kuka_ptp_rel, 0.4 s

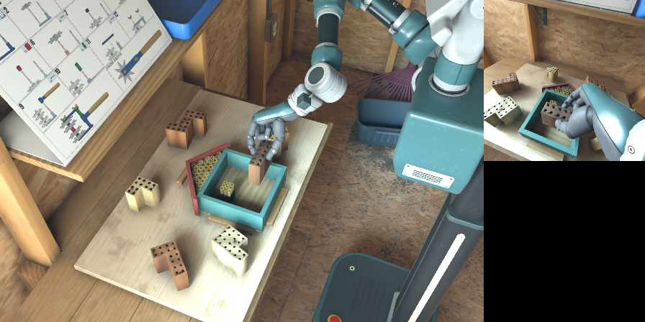R joints 113 18 -104 130 -126 67 -46, 399 148 187, 0 46 -89, 100 1 0, 12, tips 15 28 124, 15 66 125, 6 45 63, -10 42 56, -22 41 51. Torso joints 668. Base. Camera 116 899 1077, 27 -60 -75, -92 -40 -1

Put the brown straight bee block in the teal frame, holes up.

PTP_REL {A1 -1.05, A2 -4.28, A3 0.42, A4 0.14, A5 -1.29, A6 3.19, A7 4.29}
GRIP(0.0)
